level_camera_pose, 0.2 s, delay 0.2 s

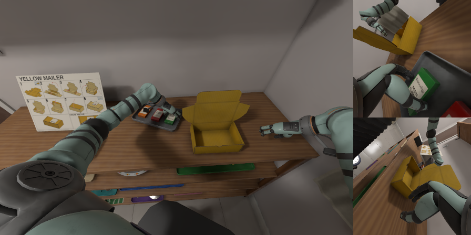R 368 441 302, 8 94 34, -95 -2 30, 35, tips 13 16 104, 17 63 106, 3 63 105. L -43 535 508, 9 97 23, -93 0 36, 65, tips 12 -1 105, 18 -78 105, 4 -78 105. Base. Head 24 43. Camera 1420, -2 73 68, 100 3 0
R592610326508594534405498530035t500500500i500500500m500500500 L489634377509597523407500536065t500500500i500500500m500500500 B500500500 E500500

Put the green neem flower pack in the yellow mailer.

L489636377509597523407500536065i500502500m499501500
